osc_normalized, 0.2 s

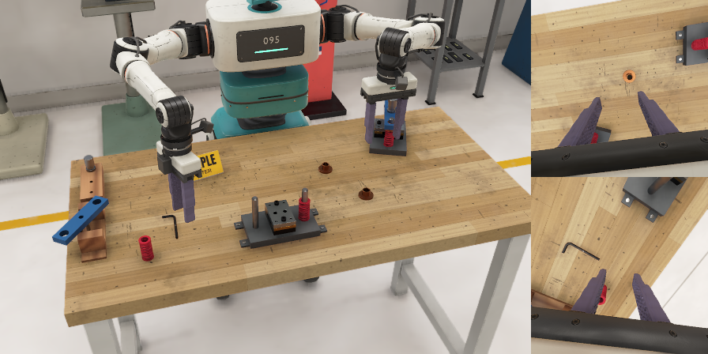R 611 -332 126, 7 -3 -100, 93 37 5, 49. L 510 210 188, 0 0 -100, 2 -100 0, 68. Base. Camera 1651 -368 976, -78 18 -59, 23 97 -1

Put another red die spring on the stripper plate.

[0.020, -0.298, -0.042, -0.112, -0.005, 0.088, 0.23, 0.000, 0.000, 0.000, 0.000, 0.000, 0.000, -0.06, 0.000, 0.000, 0.000]
